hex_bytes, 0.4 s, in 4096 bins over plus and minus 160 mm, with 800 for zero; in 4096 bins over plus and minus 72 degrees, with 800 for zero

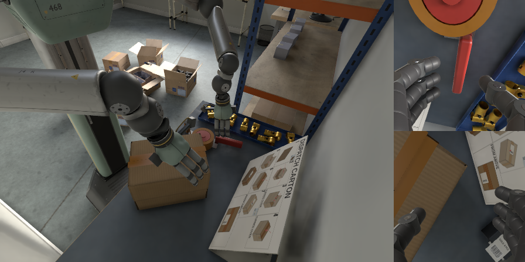R -15 502 342, 36 93 10, 71 -20 -67, 90, tips 0 -55 145, 23 53 146, 0 53 147, -23 53 147. L 150 669 663, 17 98 -9, 25 4 97, 50, tips 0 35 145, 23 -33 146, 0 -33 147, -23 -33 146. Base. Camera 776, 3 72 70, 100 -4 0

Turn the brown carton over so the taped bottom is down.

8008008008008008004A78008008008008008008008008008008008008037F07F88008008009A3800800800800800800800800800800800800800800800
